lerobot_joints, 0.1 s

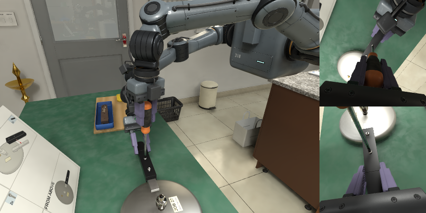R joints 80 -7 -94 27 -47 31 -130, 665 131 54, 8 70 -71, 99 -12 0, 33. L joints 117 5 -138 52 -67 46 -120, 663 178 206, 5 -1 -100, -97 -25 -5, 30. Torso joints 393. Base. Camera 827 649 499, -36 -81 -45, -91 41 0
{"right_j1.pos": 80.4, "right_j2.pos": -7.2, "right_j3.pos": -94.5, "right_j4.pos": 26.9, "right_j5.pos": -47.2, "right_j6.pos": 31.0, "right_j7.pos": -130.0, "right_grip.pos": 35, "left_j1.pos": 116.6, "left_j2.pos": 5.4, "left_j3.pos": -137.7, "left_j4.pos": 51.9, "left_j5.pos": -67.2, "left_j6.pos": 46.1, "left_j7.pos": -119.9, "left_grip.pos": 32, "t1.pos": 392.7, "forward.pos": 0.0, "left.pos": 0.0, "turn_left.pos": 0.0}

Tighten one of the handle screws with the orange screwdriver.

{"right_j1.pos": 80.6, "right_j2.pos": -7.5, "right_j3.pos": -95.0, "right_j4.pos": 26.4, "right_j5.pos": -47.2, "right_j6.pos": 31.8, "right_j7.pos": -130.1, "right_grip.pos": 1, "left_j1.pos": 116.6, "left_j2.pos": 5.5, "left_j3.pos": -137.9, "left_j4.pos": 52.3, "left_j5.pos": -66.5, "left_j6.pos": 45.8, "left_j7.pos": -121.0, "left_grip.pos": 0, "t1.pos": 392.6, "forward.pos": 0.0, "left.pos": -0.1, "turn_left.pos": 0.0}
